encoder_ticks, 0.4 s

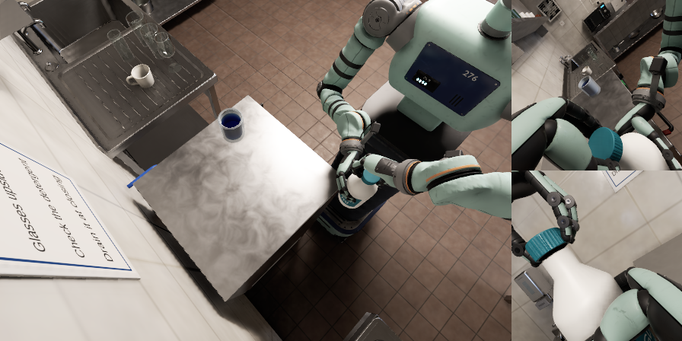R joints 14 13 -36 126 15 -52 116, 409 43 1216, 26 96 -13, 96 -26 0, 63, tips 14 -10 103, 13 68 106, 2 63 108. L joints 106 56 -87 102 -67 59 144, 410 27 1310, -9 -2 -100, -18 98 0, 31, tips 11 -12 104, 17 -56 106, 3 -54 105. Torso joints 441. Camera 738 34 1891, -23 -31 -92, -73 68 -4
2202,2200,1638,3483,2221,1460,3372,63,14,-10,103,13,68,106,2,63,108,3250,2690,1060,3206,1291,2721,3685,31,11,-12,104,17,-56,106,3,-54,105,441

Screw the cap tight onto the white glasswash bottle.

2202,2200,1638,3485,2223,1457,3373,48,12,22,106,16,35,97,4,40,100,3240,2685,1062,3196,1301,2729,3675,16,16,-42,96,17,-36,98,3,-45,101,441
